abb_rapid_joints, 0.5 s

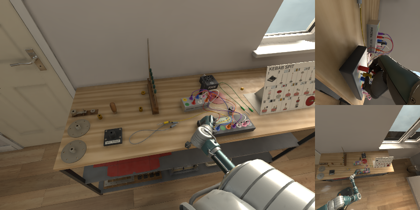R joints -22 28 10 102 -33 -64 17, 330 -532 57, -27 -76 -58, 94 -34 0, 1, tips 16 35 106, 18 56 109, 7 45 63, -10 43 56, -22 42 51. Torso joints 782. Base. Camera 118 -44 741, 57 -33 -76, -51 -86 0
MoveAbsJ [-22.0,27.9,10.0,102.2,-32.7,-63.8,16.8], vmax, fine, tool0;
g_MoveTo 0.9;
Set_thumb [16.2,34.9,106.3];
Set_index [18.4,56.4,109.0];
Set_middle [6.6,45.2,63.0];
Set_ring [-10.1,43.2,55.8];
Set_little [-21.9,41.6,50.6];
Set_torso [782.4];
Set_base [0.0,0.0,0.0];

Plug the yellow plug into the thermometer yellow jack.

MoveAbsJ [-21.9,27.4,9.6,100.5,-33.8,-62.6,18.0], vmax, fine, tool0;
g_MoveTo 0.0;
Set_thumb [21.6,61.3,87.8];
Set_index [24.5,31.5,88.4];
Set_middle [6.6,44.9,62.6];
Set_ring [-10.4,42.6,56.1];
Set_little [-21.4,41.2,51.2];
Set_base [-0.1,-0.2,0.0];
